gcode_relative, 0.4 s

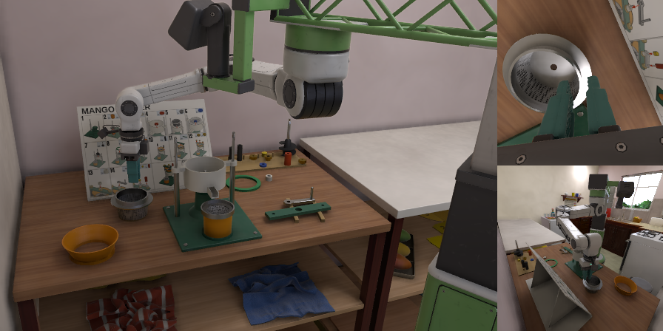R 855 95 103, 0 0 -100, 62 -78 0, 19. Base. Camera -175 910 703, 55 -74 -40, -79 -61 4

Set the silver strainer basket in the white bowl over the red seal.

G91 G1 X0.1 Y0.2 Z-5.6
